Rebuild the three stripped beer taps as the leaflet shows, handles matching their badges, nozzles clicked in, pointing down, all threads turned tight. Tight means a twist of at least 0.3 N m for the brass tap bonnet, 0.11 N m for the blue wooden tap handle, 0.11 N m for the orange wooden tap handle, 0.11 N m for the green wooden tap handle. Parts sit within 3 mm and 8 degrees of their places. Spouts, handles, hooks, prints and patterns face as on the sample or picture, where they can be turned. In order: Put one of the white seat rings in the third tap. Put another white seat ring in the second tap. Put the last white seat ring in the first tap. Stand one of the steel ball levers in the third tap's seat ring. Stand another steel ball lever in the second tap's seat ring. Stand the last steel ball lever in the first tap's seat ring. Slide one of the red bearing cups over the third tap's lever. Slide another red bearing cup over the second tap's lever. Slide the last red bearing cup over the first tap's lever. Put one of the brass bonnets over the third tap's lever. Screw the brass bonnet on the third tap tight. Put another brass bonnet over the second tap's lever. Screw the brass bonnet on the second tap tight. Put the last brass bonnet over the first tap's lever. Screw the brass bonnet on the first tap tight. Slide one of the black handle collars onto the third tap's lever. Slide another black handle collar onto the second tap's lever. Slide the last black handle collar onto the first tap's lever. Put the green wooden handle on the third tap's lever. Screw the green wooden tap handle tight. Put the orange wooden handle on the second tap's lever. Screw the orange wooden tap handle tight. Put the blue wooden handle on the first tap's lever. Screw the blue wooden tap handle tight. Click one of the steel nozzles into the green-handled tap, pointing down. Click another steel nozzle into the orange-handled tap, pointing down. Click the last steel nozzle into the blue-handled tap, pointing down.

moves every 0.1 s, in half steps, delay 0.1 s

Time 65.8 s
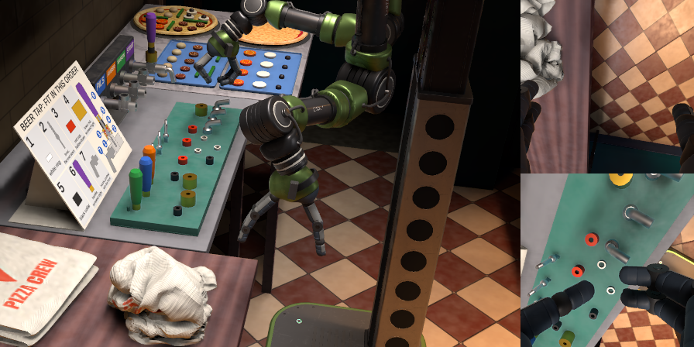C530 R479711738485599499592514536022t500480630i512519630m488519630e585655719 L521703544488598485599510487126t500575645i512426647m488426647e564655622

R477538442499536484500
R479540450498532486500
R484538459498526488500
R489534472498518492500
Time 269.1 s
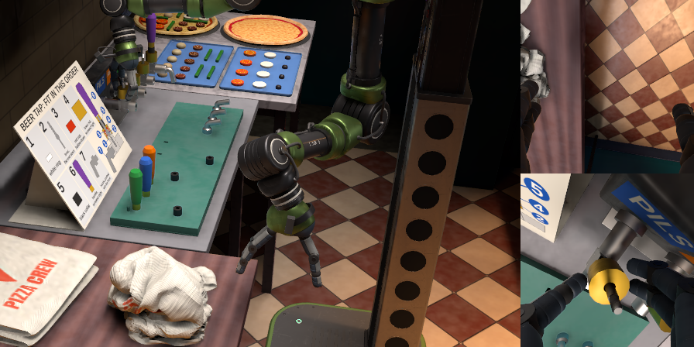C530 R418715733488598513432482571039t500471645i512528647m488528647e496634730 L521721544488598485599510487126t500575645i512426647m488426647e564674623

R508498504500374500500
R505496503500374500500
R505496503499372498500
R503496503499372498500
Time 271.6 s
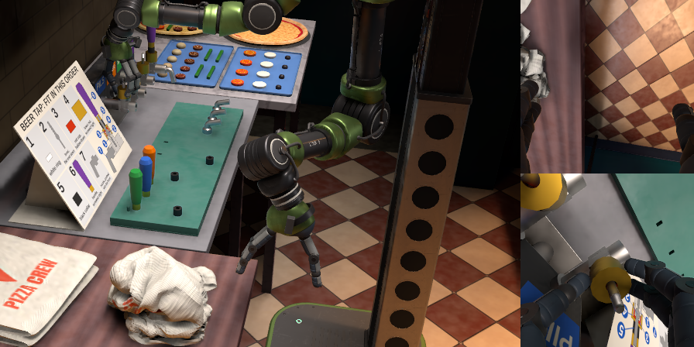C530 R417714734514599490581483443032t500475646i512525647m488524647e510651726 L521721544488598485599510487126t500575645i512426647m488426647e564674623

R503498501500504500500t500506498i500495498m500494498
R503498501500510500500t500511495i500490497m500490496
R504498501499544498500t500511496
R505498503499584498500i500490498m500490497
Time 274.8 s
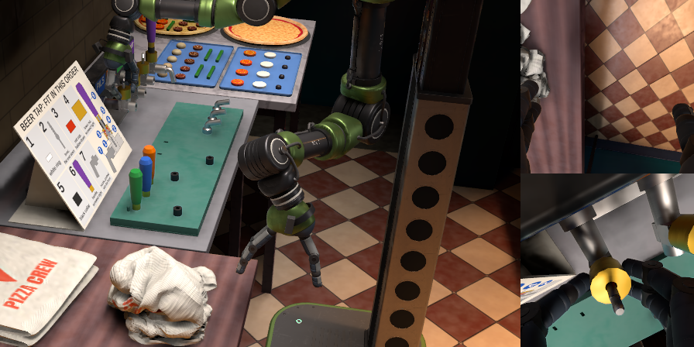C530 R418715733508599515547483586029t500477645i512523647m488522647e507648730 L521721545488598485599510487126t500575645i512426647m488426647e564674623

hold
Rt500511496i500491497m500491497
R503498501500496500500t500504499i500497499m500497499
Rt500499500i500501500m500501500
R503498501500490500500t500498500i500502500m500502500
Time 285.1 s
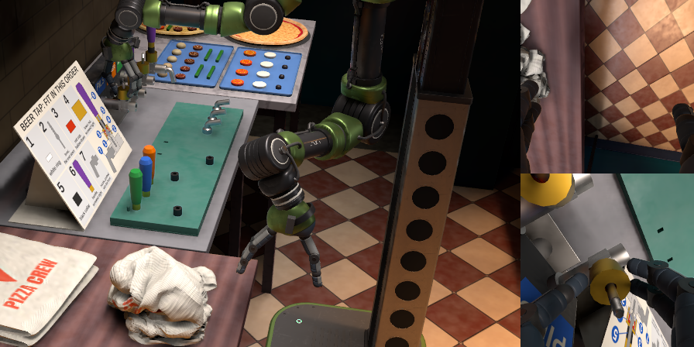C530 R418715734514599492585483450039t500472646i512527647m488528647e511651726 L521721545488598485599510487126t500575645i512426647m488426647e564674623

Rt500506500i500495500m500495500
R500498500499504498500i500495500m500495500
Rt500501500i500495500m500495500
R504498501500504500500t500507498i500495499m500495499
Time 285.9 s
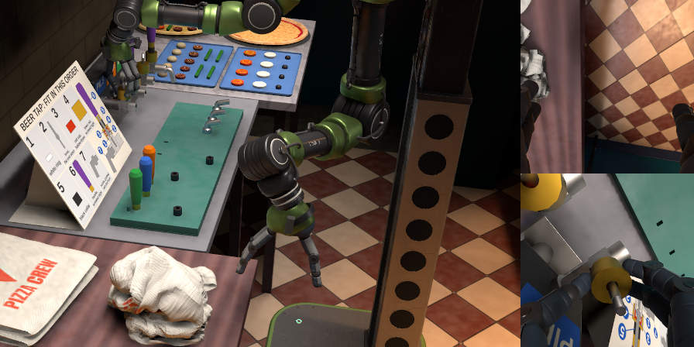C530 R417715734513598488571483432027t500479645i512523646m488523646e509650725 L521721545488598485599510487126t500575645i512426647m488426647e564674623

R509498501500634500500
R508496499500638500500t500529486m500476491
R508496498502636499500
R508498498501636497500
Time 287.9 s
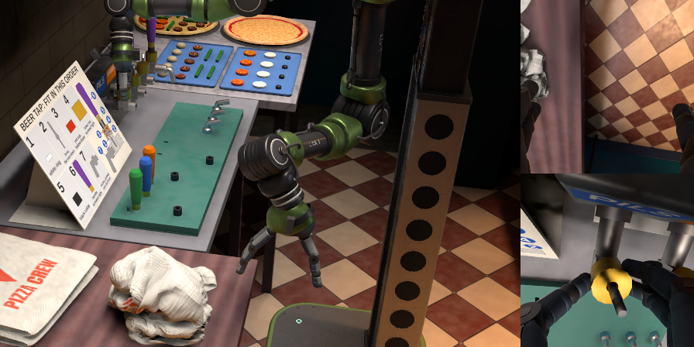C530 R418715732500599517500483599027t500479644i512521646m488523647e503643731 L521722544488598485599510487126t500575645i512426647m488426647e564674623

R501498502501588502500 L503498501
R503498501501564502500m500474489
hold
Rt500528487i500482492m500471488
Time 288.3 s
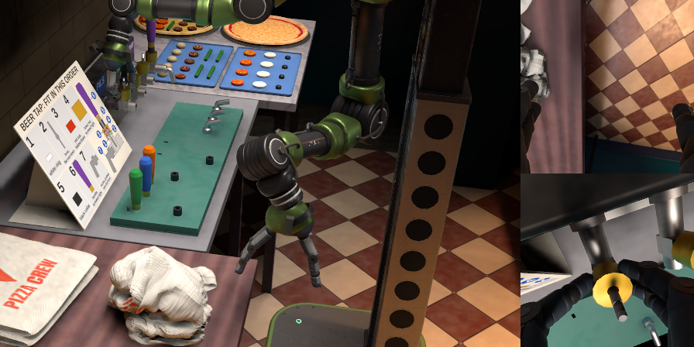C530 R416715733506599516538483591025t500480644i512518646m488525647e506646731 L521721545488598485599510487126t500575645i512426647m488426647e564674623

R512498498
hold
Rt500521492i500487495m500478492
Rt500507498i500495499m500492498
Rt500499500i500501500m500501500
R512498498t500498500i500502500m500502500
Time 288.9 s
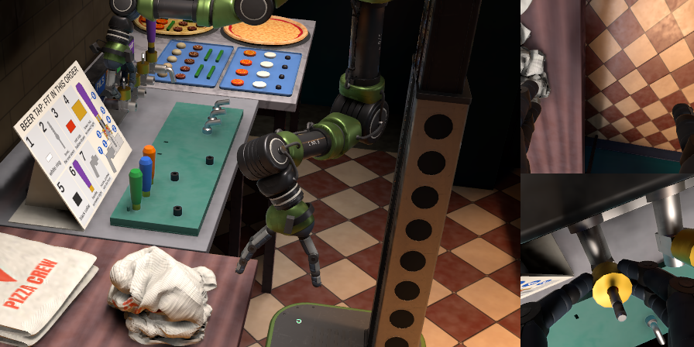C530 R416715733506599516538483591027t500478644i512519646m488526647e506646731 L521721545488598485599510487126t500575645i512426647m488426647e564674623

Rt500497500i500503500m500503500
Rt500497500i500503500m500504500
Rt500495500i500506499
Rt500494500i500507499m500501499
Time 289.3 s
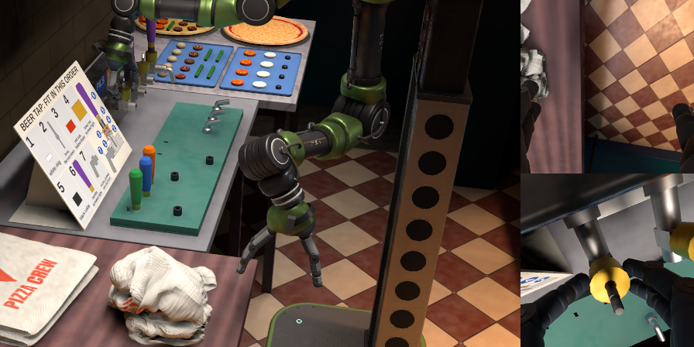C530 R418715733507598516539483590036t500474645i512524647m488529647e507647730 L521721544488598485599510487126t500575645i512426647m488426647e564674623

Rt500496501i500507500
Ri500503501
Rt500500501i500500501
R503496501
R503494501
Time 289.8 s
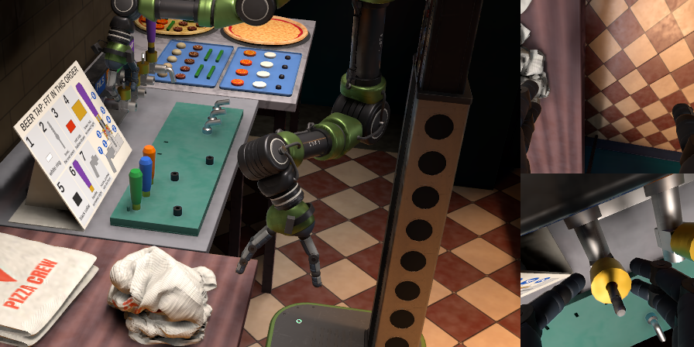C530 R418715733507598516539483590043t500470645i512530647m488529646e506647730 L521721544488598485599510487126t500575645i512426647m488426647e564674623

R503484501
R504476501
R511470496
R523474488498502501500
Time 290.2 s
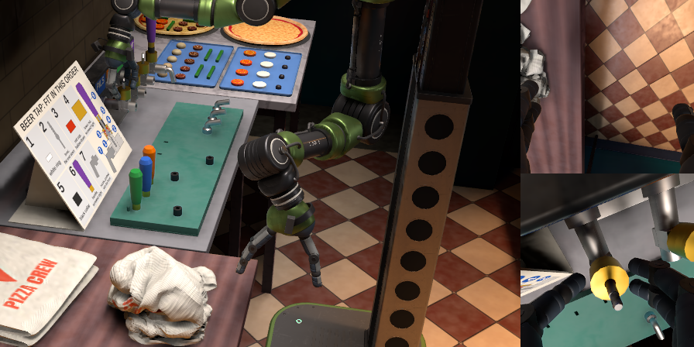C530 R418712733507598516539483590042t500470646i512529647m488529646e507648730 L521721544488598485599510487126t500575645i512426647m488426647e564674623

R548482472496502501500
R574494455494502502500
R598506440492504502500
R611516434492504502500
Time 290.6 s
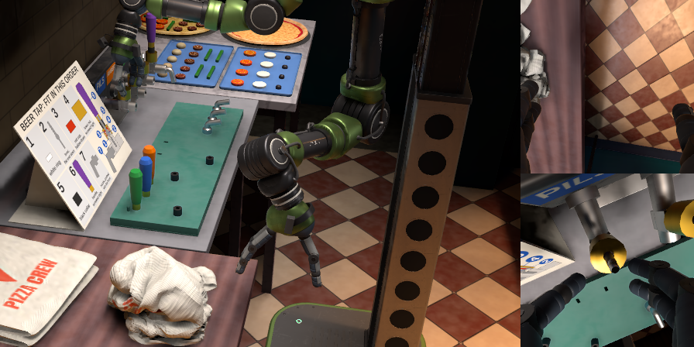C530 R426710727506599514541485590042t500470646i512529647m488529646e519657728 L521721545488598485599510487126t500575645i512426647m488426647e564674623

R618524430492504502500
R616528430490504503500
R616534429490504503500
R614538431490504503500
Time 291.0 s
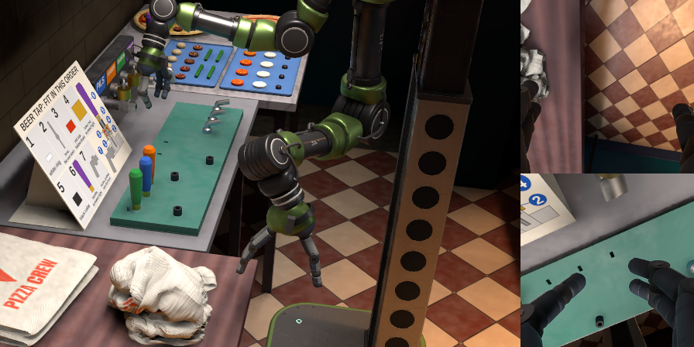C530 R446714715504600509543491590042t500470646i512529647m488529646e540668724 L521721544488598485599510487126t500575645i512426647m488426647e564674623

R612542432492504502500
R611546434493504504500
R607554435493504504500
R600560440492504502500
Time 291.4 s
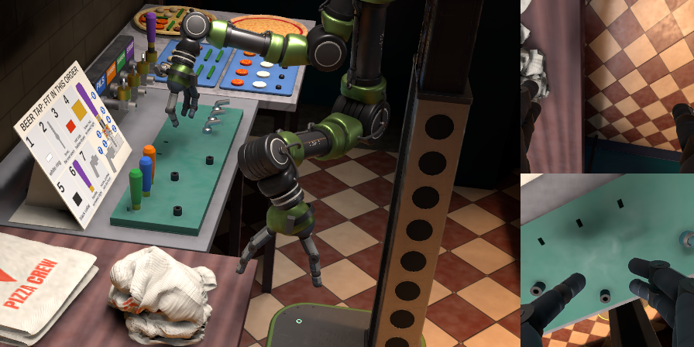C530 R465721703501600504545496589042t500470646i512529647m488529646e560673722 L521721544488598485599510487126t500575645i512426647m488426647e564674623

R583564452492504502500
R562562465
R537552479496502501500
R520538489
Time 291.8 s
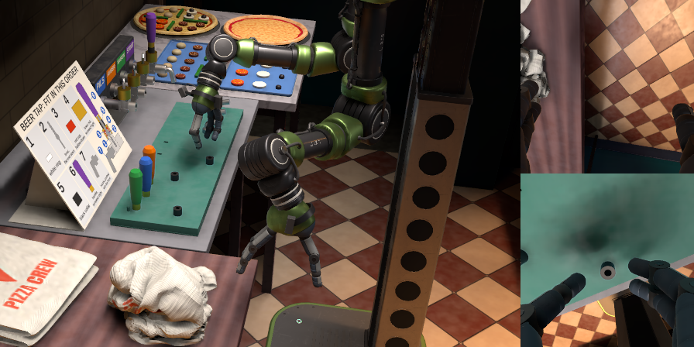C530 R478732695500600501547499588042t500470646i512529647m488529646e572674723 L521721544488598485599510487126t500575645i512426647m488426647e564674622

R509522495
R504508499
hold
hold
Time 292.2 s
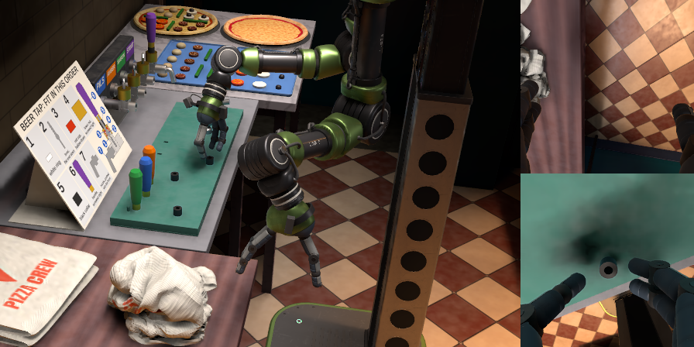C530 R480736694500600500548500588042t500470646i512529647m488529646e573674723 L521721544488598485599510487126t500575645i512426647m488426647e564674622

R503508501t500504500i500495500m500496500
R503518501t500505500m500495500
R503528501t500505500i500495500
R503528501t500503499i500497499m500498500
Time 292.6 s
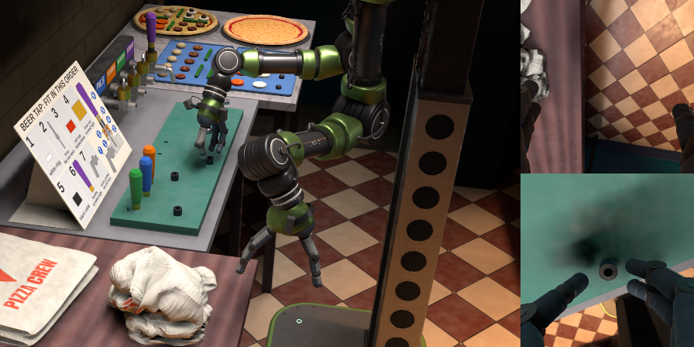C530 R480739694500600500548500588034t500474646i512525647m488525646e573674723 L521721544488598485599510487126t500575645i512426647m488426647e564674622

R503522501t500510497i500492498m500493498
R502514499t500501500i500499500m500499500
R502508499
Ri500503501
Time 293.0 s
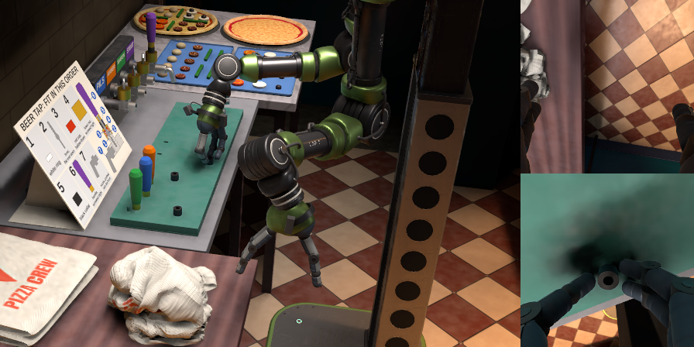C530 R480742694500600500548500588027t500478645i512521646m488522646e572674723 L521721544488598485599510487126t500575645i512426647m488426647e564674622

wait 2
Rt500504500i500496500m500497500
Rt500505500i500495500m500496500
Rm500496500
Rt500505500i500495500m500496500
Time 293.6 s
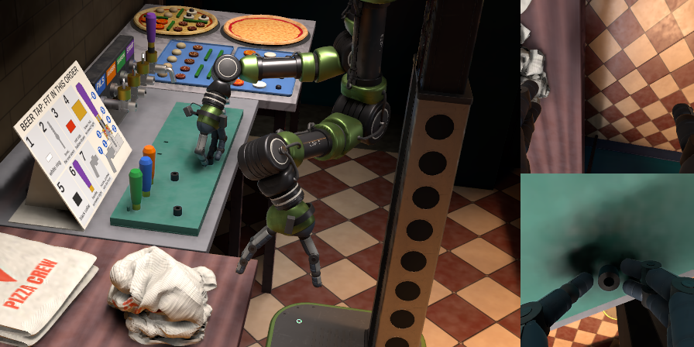C530 R480742694500600500548500588023t500480645i512520647m488521646e572674723 L521721544488598485599510487126t500575645i512426647m488426647e564674622

Rt500505500i500495500m500496500
Rt500505500i500495500m500496500
Rt500505500i500495500m500496500
Rt500505500i500495500m500496500
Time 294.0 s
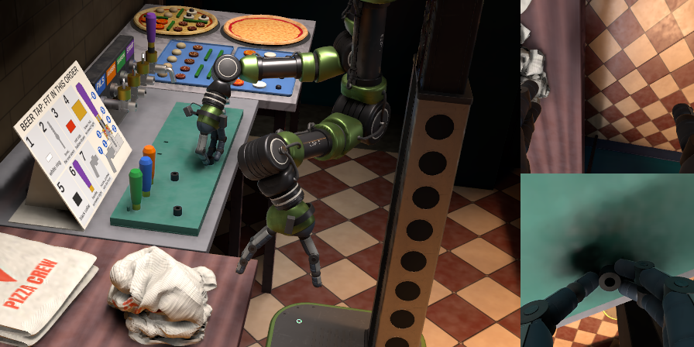C530 R480742694500600500548500588014t500485645i512515647m488517646e572674723 L521721544488598485599510487126t500575645i512426647m488426647e564674622

Rt500501500i500499500m500501500
Rt500503498i500497498m500498499
Rt500506496i500495497m500495498
Rt500509496i500493497m500493498
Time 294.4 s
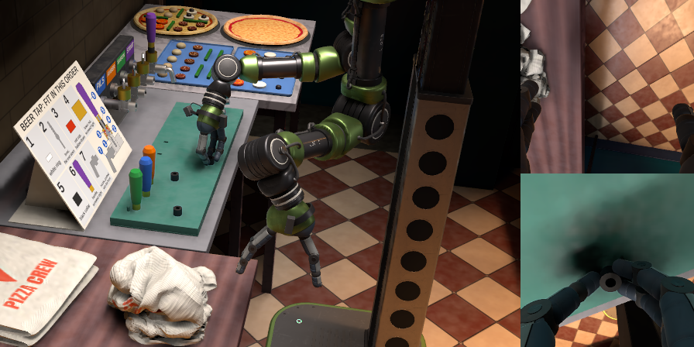C530 R480742694500600500548500588011t500486645i512513646m488516646e572674723 L521721544488598485599510487126t500575645i512426647m488426647e564674622

R503496501t500507497i500495498m500495498
R501486502t500506498
R498472507i500494498m500495498
R487450523
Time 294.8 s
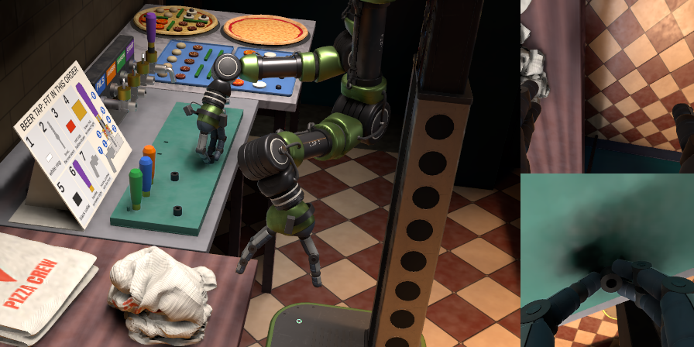C530 R479740694500600500548500588010t500487644i512513646m488516646e572674723 L521721544488598485599510487126t500575645i512426647m488426647e564674622

R474432544
R457422569m500494498
R448424584
R439430598t500507498
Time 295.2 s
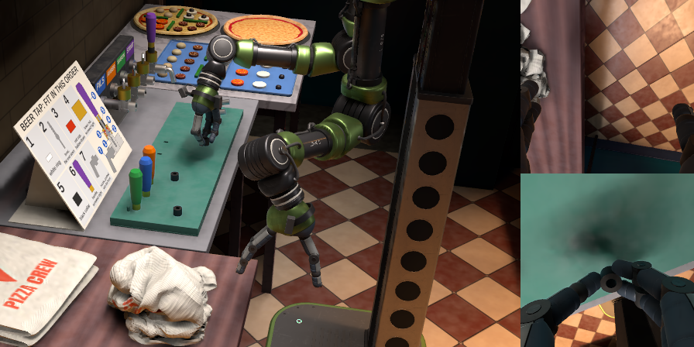C530 R473728704500600500548500588010t500487645i512513646m488515646e568674723 L521721544488598485599510487126t500575645i512426647m488426647e564674622

R439436602502500499500
R437440605
R436444605
R434446606502500499500
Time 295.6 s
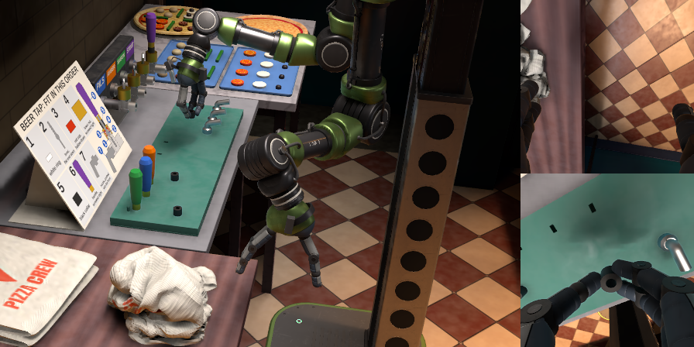C530 R462718721500600500548500588010t500487645i512513646m488515646e555673725 L521721544488598485599510487126t500575645i512426647m488426647e564674622

R434448608
R434450608
R434452608502500499500
R432454608
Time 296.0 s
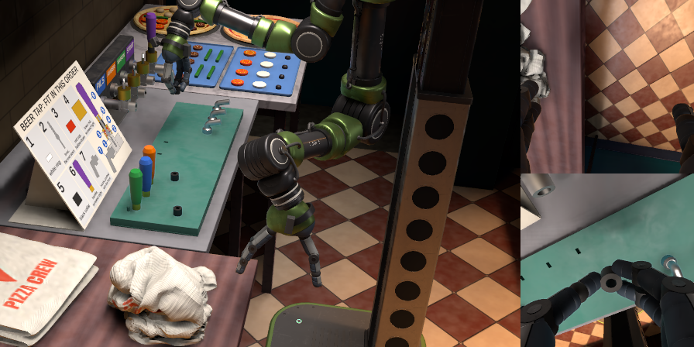C530 R450710740501600501548499588010t500487645i512513646m488515646e540668732 L521721545488598485599510487126t500575645i512426647m488426647e564674623

R432454608
R432456608502500499500
R432458608
R434462608
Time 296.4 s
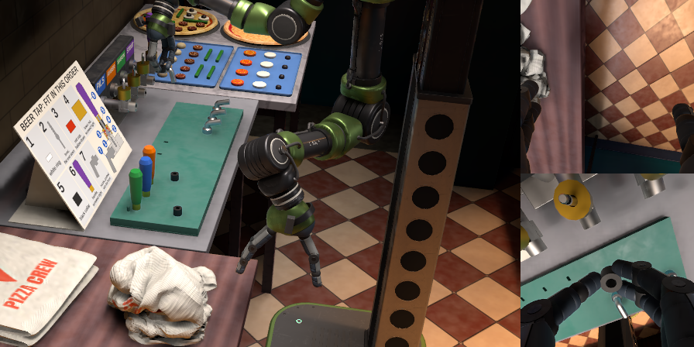C530 R438702759501600501548498588010t500487645i512513646m488515646e525659742 L521721545488598485599510487126t500575645i512426647m488426647e564674623

R436464605503500501500
R444470592
R453476576
R469486554502500499500
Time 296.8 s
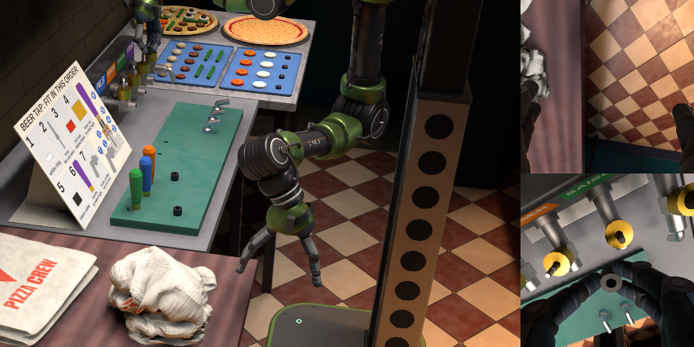C530 R427697776501600502547498588010t500487645i512513646m488515646e513647752 L521721545488598485599510487126t500575645i512426647m488426647e564674623

R480494536
R491498518
hold
hold
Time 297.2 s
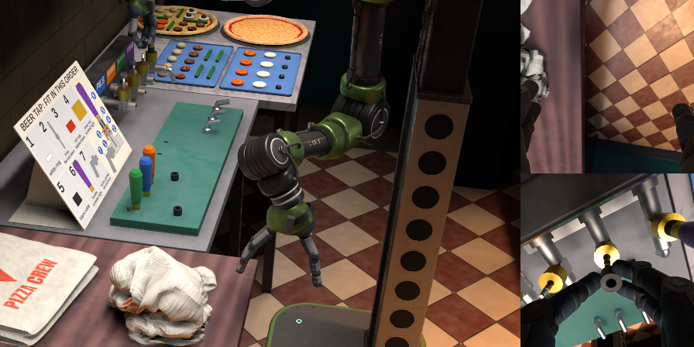C530 R425697780502600502547497588010t500487645i512513646m488515646e509642755 L521721545488598485599510487126t500575645i512426647m488426647e564674623

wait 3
R501498497
hold
R503498495
R503498497
hold
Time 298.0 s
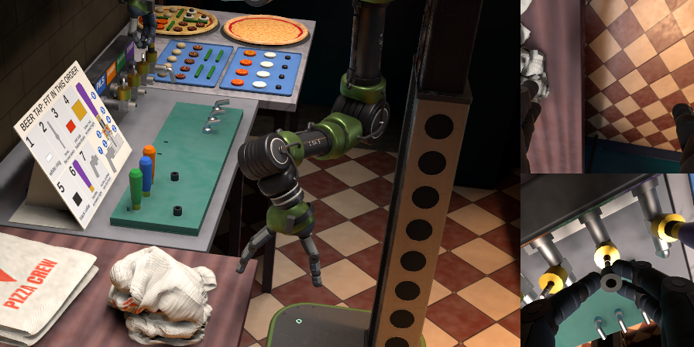C530 R425697780502600503547497588010t500487645i512513646m488515646e509642755 L521721545488598485599510487126t500575645i512426647m488426647e564674623

hold
R502506499
R499516498
R501524497
R501526497
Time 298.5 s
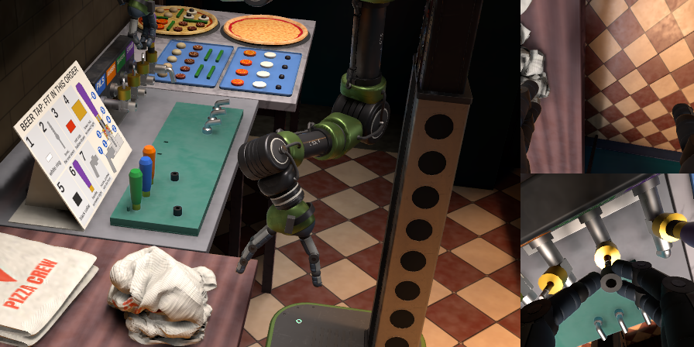C530 R424699780502600502547497588010t500487645i512513646m488515646e509642755 L521721545488598485599510487126t500575645i512426647m488426647e564674623

R502528499
R502528499
R502528499
R502528499
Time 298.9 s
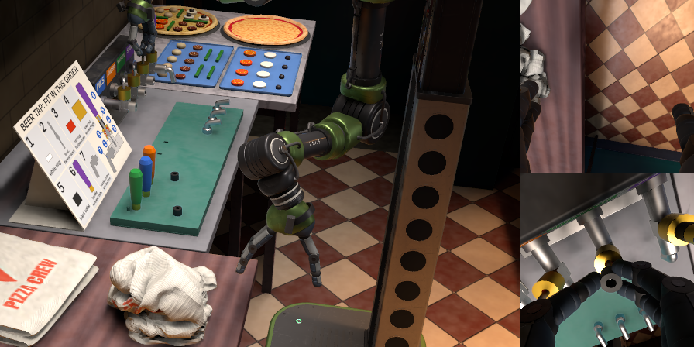C530 R424704780502600502547497588010t500487645i512513646m488515646e509642755 L521721545488598485599510487126t500575645i512426647m488426647e564674623

R504524499
R502520499
R502512499
R502508499
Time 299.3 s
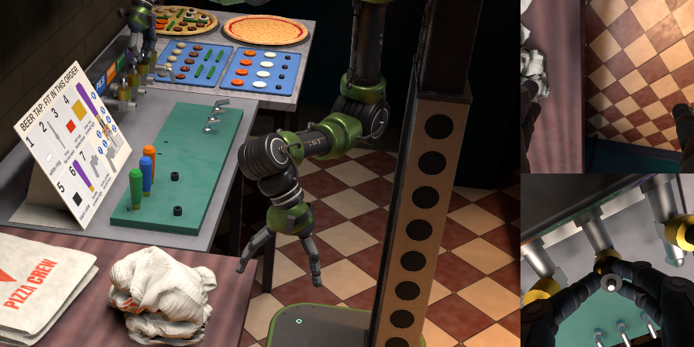C530 R424708780502600502547497588010t500487645i512513646m488515646e509641755 L521721545488598485599510487126t500575645i512426647m488426647e564674623

hold
hold
hold
Rt500505498i500495498m500495498
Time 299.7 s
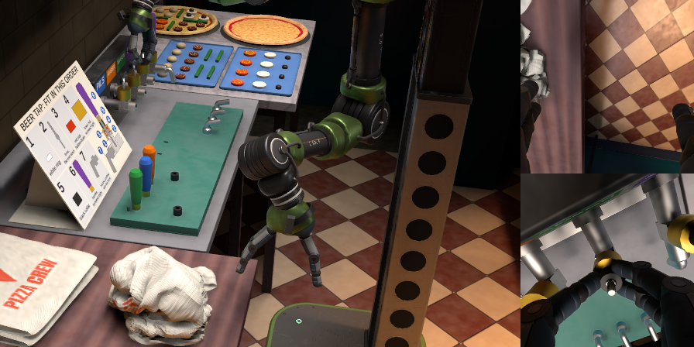C530 R424709780502600502547497588010t500487645i512513646m488515646e508641755 L521721545488598485599510487126t500575645i512426647m488426647e564674623

Rt500502499i500498499m500498499
Rt500499500i500501500m500501500
Rt500498500i500502500m500502500
Rt500497500i500504500m500504500
Rt500496500i500504500m500505500
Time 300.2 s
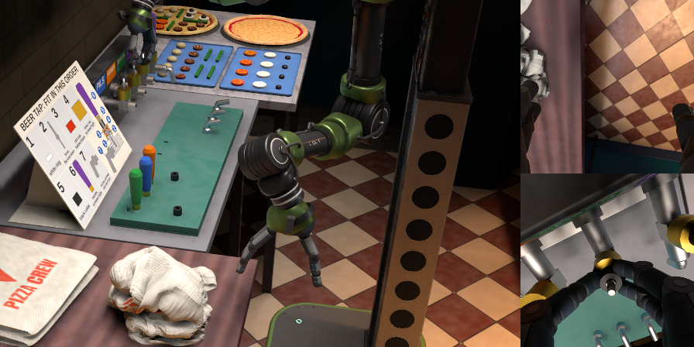C530 R424709780502600502547497588015t500485645i512515646m488517646e508641755 L521721545488598485599510487126t500575645i512426647m488426647e564674623

Rt500491500i500508500m500508500
Rm500505500
Rm500502500
hold
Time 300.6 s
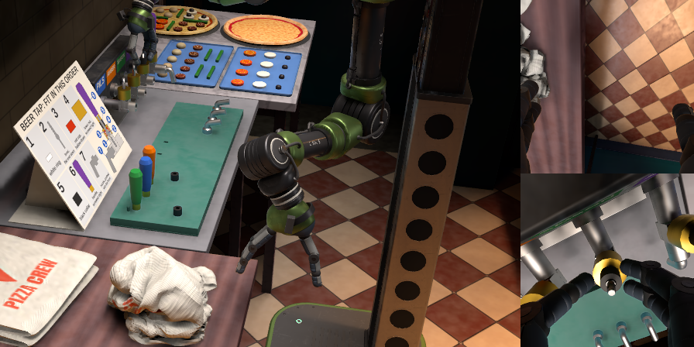C530 R424709780502600502547497588029t500477645i512522646m488524646e508641755 L521721545488598485599510487126t500575645i512426647m488426647e564674623

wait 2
R506496498
R516496497
R532496494
R551500490
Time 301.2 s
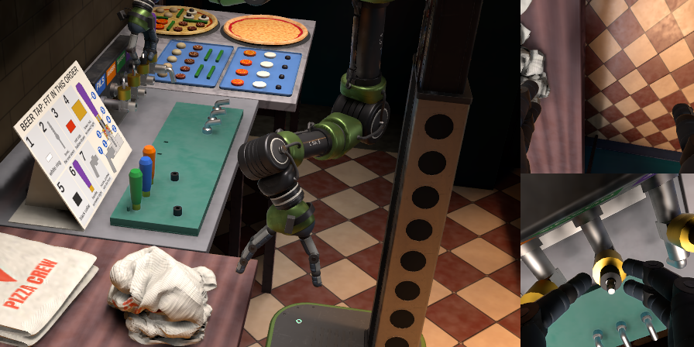C530 R425709780502600503547497588030t500476645i512523646m488523646e511644755 L521721545488598485599510487126t500575645i512426647m488426647e564674623

R567500480
R576504454
R574510425
R565516397
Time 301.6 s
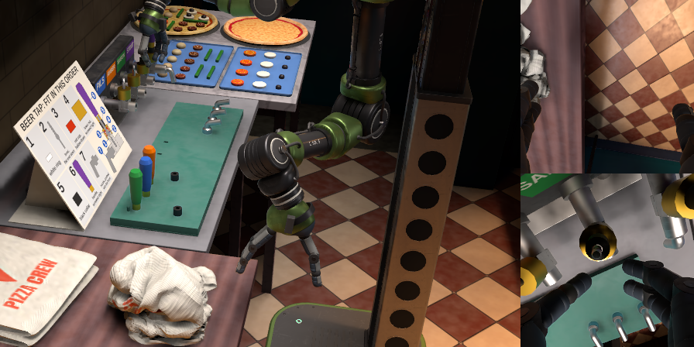C530 R436709775501600503548497588030t500476645i512523646m488523646e523656748 L521721545488598485599510487126t500575645i512426647m488426647e564674623

R556518381498500501500
R546520371
R541522369
R535524369
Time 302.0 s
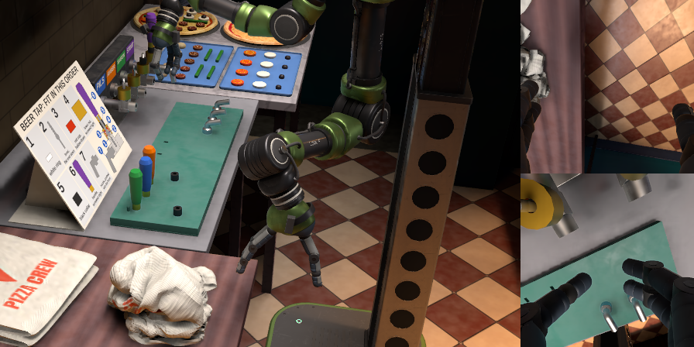C530 R445712755501600502548498588030t500476645i512523646m488523646e535665737 L521721545488598485599510487126t500575645i512426647m488426647e564674623

R532524367
R530524366498500501500
R528524367
R526526367
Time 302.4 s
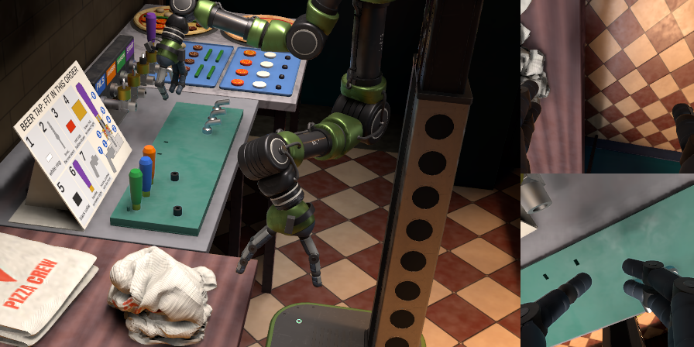C530 R451717731501600502548498588030t500476645i512523646m488523646e544670728 L521721545488598485599510487126t500575645i512426647m488426647e564674623

R524528366498500501500
R522528367
R522530367
R520532367496500501500
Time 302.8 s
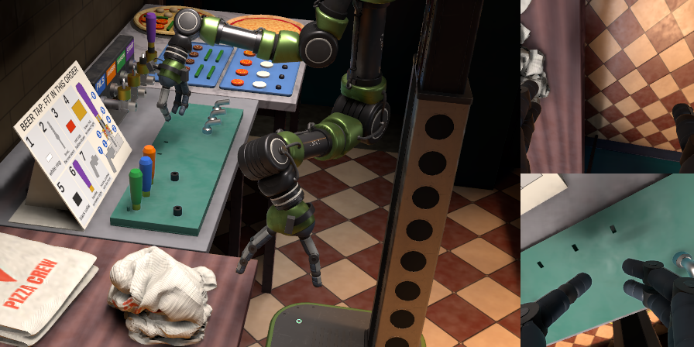C530 R454722708501600502548498588030t500476645i512523646m488523646e549671722 L521721544488598485599510487126t500575645i512426647m488426647e564674623

R518534370
R517536372
R516538377
R513540393
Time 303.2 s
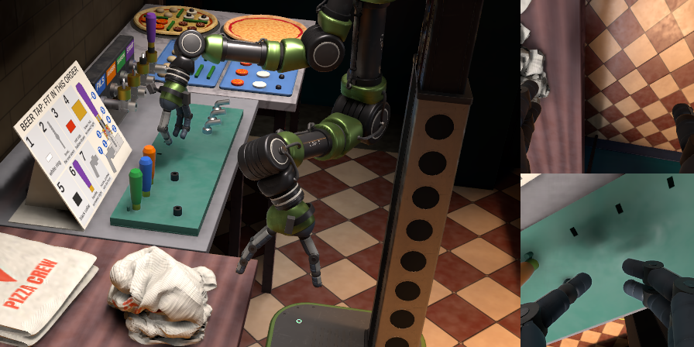C530 R457728686501600501548499588030t500476645i512523646m488523646e549671718 L521721544488598485599510487126t500575645i512426647m488426647e564674622

R512540414
R507534443499500503500
R504526467
R504514486
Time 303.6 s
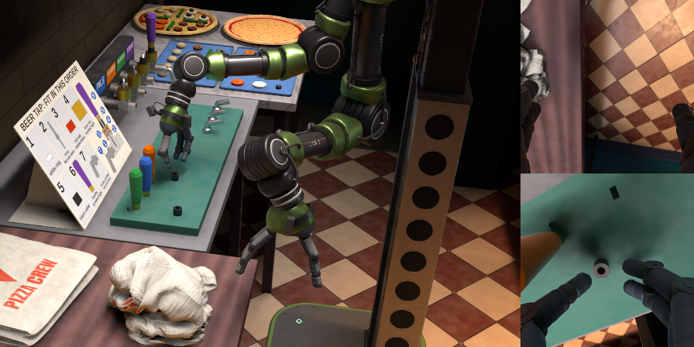C530 R458735671500600501548499588030t500476645i512523646m488523646e548671714 L521722544488598485599510487126t500575645i512426647m488426647e564674623

hold
R503500501
hold
hold
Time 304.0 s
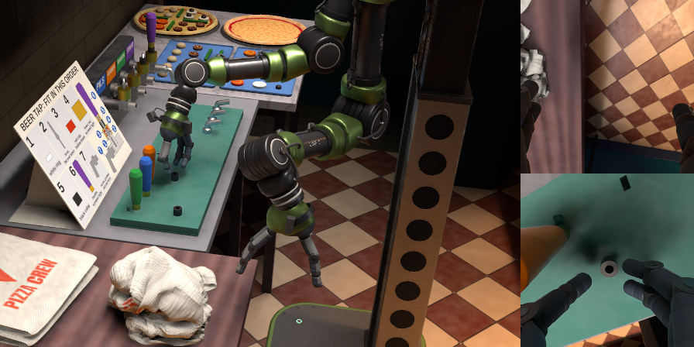C530 R459736670500600500548500588030t500476645i512523646m488523646e548671714 L521721544488598485599510487126t500575645i512426647m488426647e564674623

hold
hold
R501498504
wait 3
R503510501
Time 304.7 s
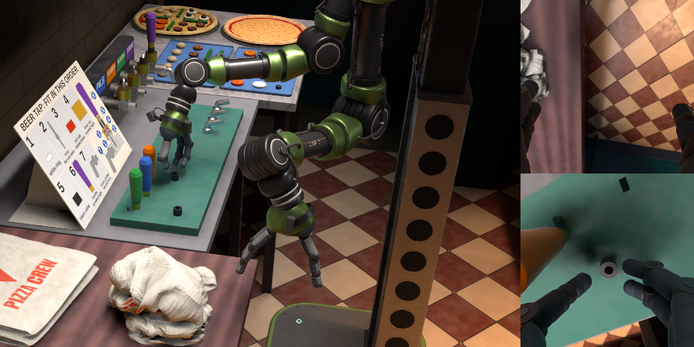C530 R458736670500600500548500588030t500476645i512523646m488523646e548671714 L521721544488598485599510487126t500575645i512426647m488426647e564674623

R503520501
R503528501
R503528501
R501522502
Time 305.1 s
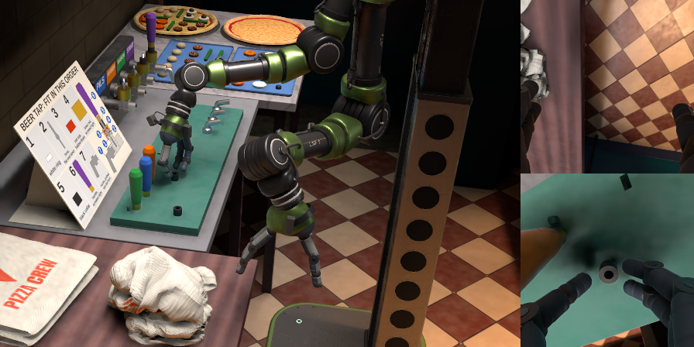C530 R458740670500600500548500588030t500476645i512523646m488523646e548670714 L521721544488598485599510487126t500575645i512426647m488426647e564674623

R503516501
hold
hold
hold
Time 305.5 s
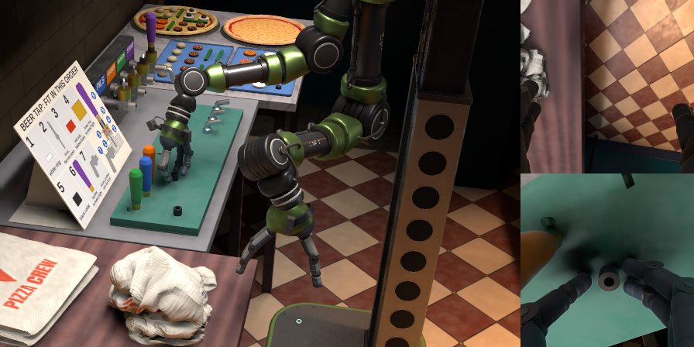C530 R459742670500600500548500588030t500476645i512523646m488523646e547670714 L521721544488598485599510487126t500575645i512426647m488426647e564674623

hold
hold
Rt500504500i500495500m500496500
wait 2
Rt500504500i500495500m500496500
Rt500504500i500495500
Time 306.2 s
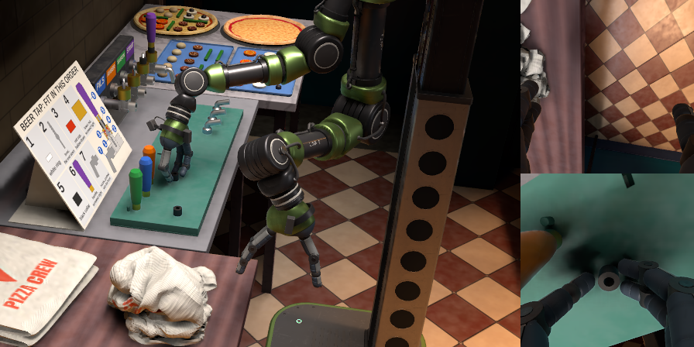C530 R459742670500600500548500588022t500480645i512518646m488519646e547670714 L521721544488598485599510487126t500575645i512426647m488426647e564674623

Rt500504500m500496500
Rt500504500i500495500m500496500
Rt500504500i500495500
Rt500504500i500495500m500496500
